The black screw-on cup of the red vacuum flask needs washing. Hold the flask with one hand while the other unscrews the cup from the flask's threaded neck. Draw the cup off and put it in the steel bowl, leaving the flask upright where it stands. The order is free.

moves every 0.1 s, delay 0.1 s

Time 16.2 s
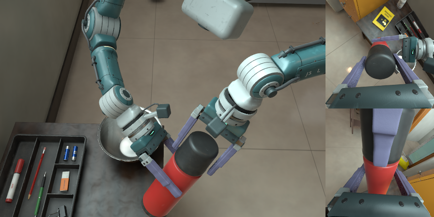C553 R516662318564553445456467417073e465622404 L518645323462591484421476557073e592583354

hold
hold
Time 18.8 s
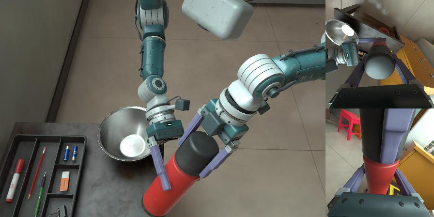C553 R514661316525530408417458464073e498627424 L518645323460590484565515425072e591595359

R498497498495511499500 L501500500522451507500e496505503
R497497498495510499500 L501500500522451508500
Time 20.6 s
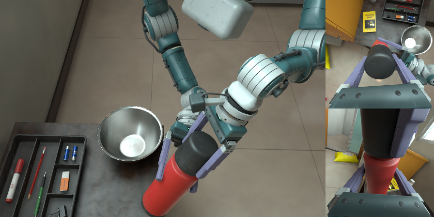C553 R510661315476508403408465520073e502627414 L518645324461591485472504596072e580608368

R497504498 L502495500
R496507497 L503492500
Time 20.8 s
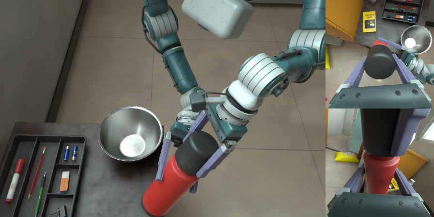C553 R510662315476508403408465519073e502627414 L519644324461591485472504596072e581608368

R495509497 L503490500
R495510497 L504490501
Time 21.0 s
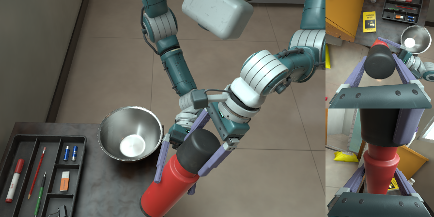C553 R508665315476508403408465520073e501627411 L520641324461591484472504596072e581608368

R496508497 L503491501
R497506498500500501500 L502494501
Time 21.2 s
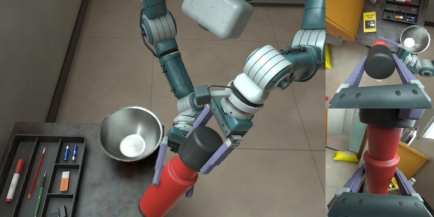C553 R508667314476508403408465519073e501626409 L520640324461591484472504596072e582607368

R497503498 L501496500
hold
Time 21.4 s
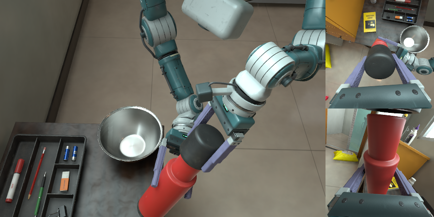C553 R507668314476508403409464519073e500626408 L521639325461591485472504596072e582607368

R499499499 L500499499
R500499499 L500499499
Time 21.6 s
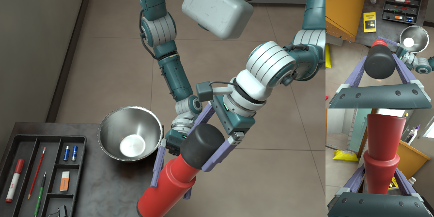C553 R507668314476508403409464519073e500626408 L521639324461591485472504596072e582607367

hold
hold
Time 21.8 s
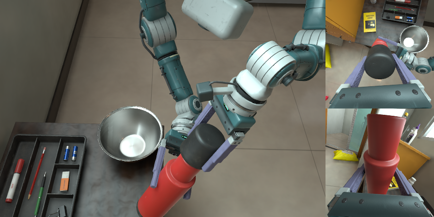C553 R507668314476508403409464519073e501626408 L521639324461591485472504596072e582607367

R491505498501499497500 L499504504503500501500
R481510496502498493500 L497508508508500503500
